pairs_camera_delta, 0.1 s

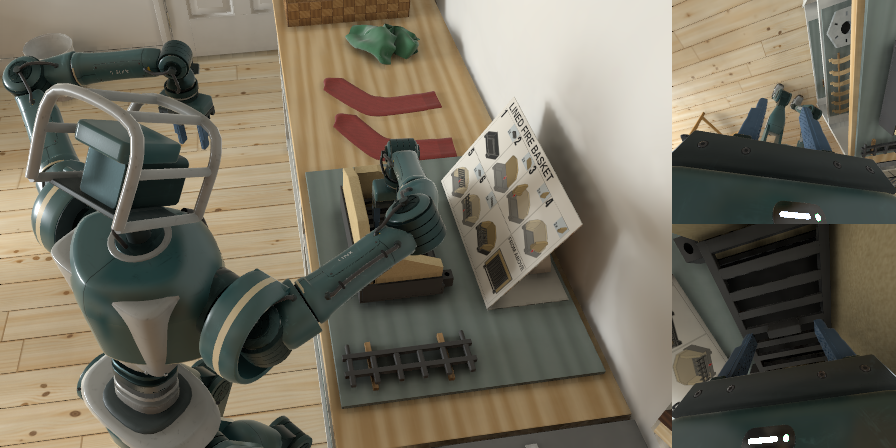R 139 -7 1500, 1 68 74, -99 10 -8, 81. L -319 -188 1447, 1 68 74, 93 25 -25, 46. Base. Camera 1225, -1 -67 -74

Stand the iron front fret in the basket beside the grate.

R: position x=+0 y=-19 z=-41 rotation rx=+2.4 ry=-0.6 rz=+0.5 | L: position x=+0 y=+0 z=+0 | base forward=+0 left=+0 turn_left=+0.0
